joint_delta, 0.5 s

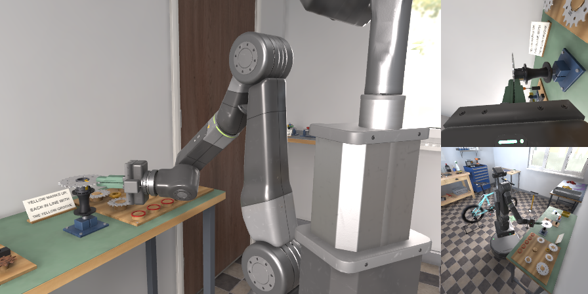R joints -22 15 114 125 54 -50, 404 339 130, 45 89 0, 0 0 -100, 1. Torso joints 254. Base. Camera -481 353 381, 91 -37 -19, -37 -93 0

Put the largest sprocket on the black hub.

R502536515527531451519 B500500500
